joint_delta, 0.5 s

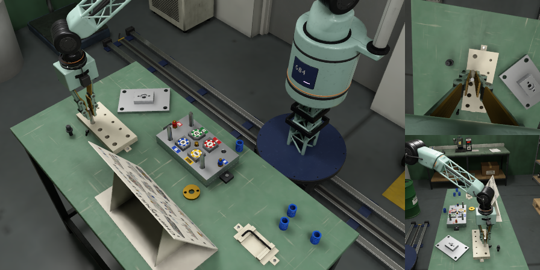R joints 22 62 61 0 57 68, 970 -377 87, 0 0 -100, -100 0 0, 15. Torso joints 167. Base. Camera 1390 741 1198, -44 -50 -75, -74 67 -1

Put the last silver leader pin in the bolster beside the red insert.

R500483498500519500485 B500500500
